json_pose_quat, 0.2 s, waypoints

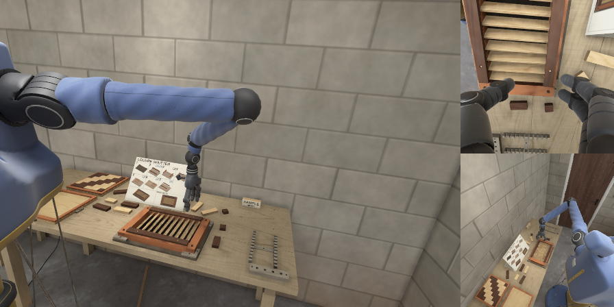R 405 -649 172, 0 -1 -100, 94 -35 0, 80, tips 0 -52 176, 15 51 178, -15 51 178. Base. Camera -637 -641 790, 94 -18 -29, -16 -98 9
{"arm": {"position": [0.405, -0.649, 0.172], "rotation": [0.005, 0.823, 0.569, -0.003], "gripper": 0.080, "thumb": [0.000, -0.052, 0.176], "index": [0.015, 0.051, 0.178], "middle": [-0.015, 0.051, 0.178]}, "base": [0.000, 0.000, 0.000]}

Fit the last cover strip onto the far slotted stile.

{"arm": {"position": [0.375, -0.688, 0.185], "rotation": [0.000, 0.825, 0.565, 0.000], "middle": [-0.015, 0.050, 0.178]}}
